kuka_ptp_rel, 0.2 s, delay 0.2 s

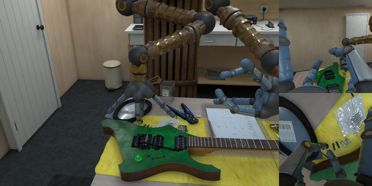R joints -73 82 103 117 103 82 134, 566 -97 940, 0 0 -100, 100 0 0, 17, tips 0 -18 179, 144 0 159, 0 18 179, -144 0 160. L joints 39 60 -58 53 -29 93 -135, 799 203 1215, -12 -97 23, -73 24 64, 36, tips 0 28 179, 145 0 159, 0 -28 179, -145 0 159. Torso joints 383. Camera 1503 80 1532, -88 -17 -45, -17 99 -4

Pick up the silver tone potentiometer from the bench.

R: PTP_REL {A1 0.03, A2 -0.07, A3 0.13, A4 -0.14, A5 0.10, A6 -0.11, A7 0.07}
R: GRIP(17.6)
L: GRIP(36.0)
